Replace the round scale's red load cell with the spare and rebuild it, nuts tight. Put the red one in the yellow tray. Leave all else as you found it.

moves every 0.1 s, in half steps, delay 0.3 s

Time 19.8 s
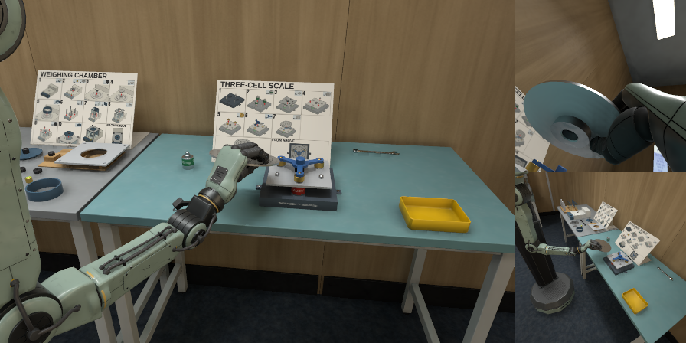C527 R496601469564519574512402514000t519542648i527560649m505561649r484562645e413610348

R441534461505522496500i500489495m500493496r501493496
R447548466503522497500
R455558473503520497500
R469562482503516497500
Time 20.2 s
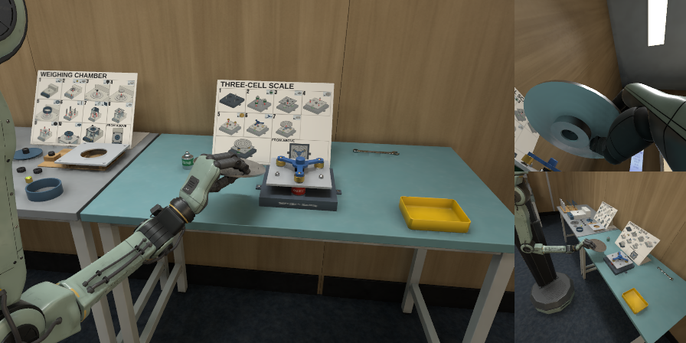C527 R485605461575516564512401510000t519542648i527560649m505561649r484562645e412608339

R481560490502514499500r501495497
R490548498502510499500
R496534501503506500500
R498516501
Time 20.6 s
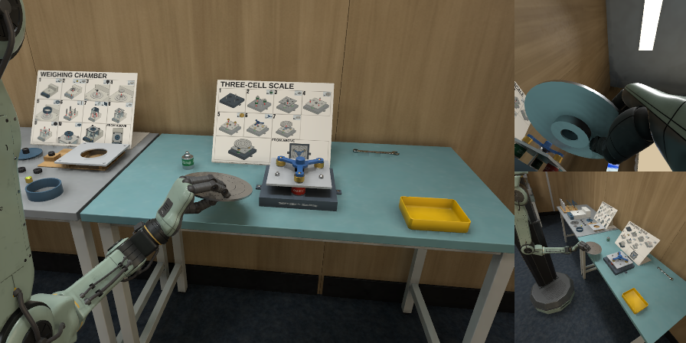C527 R475618454585513552511401507000t519542648i528560649m504561649r484561645e416609339

hold
hold
R495510497
R492524497
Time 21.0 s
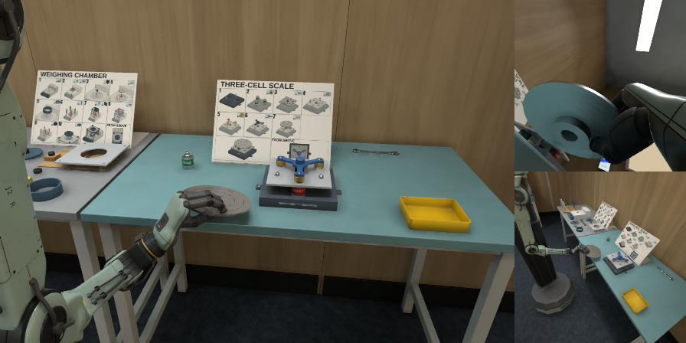C527 R474626453587513547511401506000t519542648i528560649m504561649r484562645e418610344

R492530499
R494528500
R497522500
R499516498
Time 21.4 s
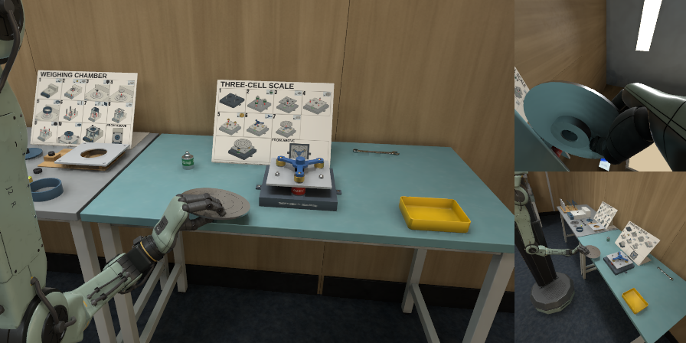C527 R473629452587513547511401506000t519542648i528560649m504561649r484562644e418610345

R500514500
R500514500
R500514500
R500516500500500500500t503523492i499492497m501495498r500497498
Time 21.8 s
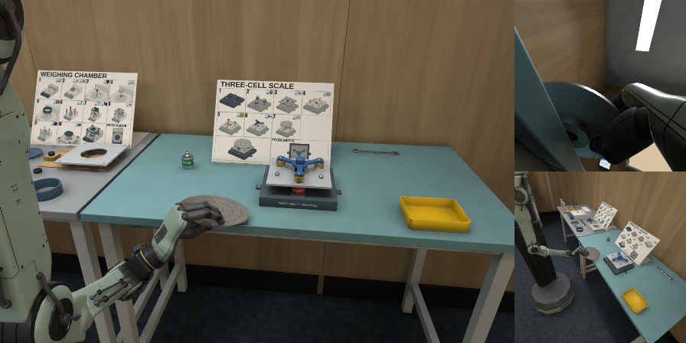C527 R472634452587512547511401506000t519542648i528560649m504561649r484562644e418610348

R500510500t501508498i499497499m500498499r500499500
Rt500499500i500500499m500501500r500502501
Ri500500499
Rt500499500i500501500m500501500r500502500
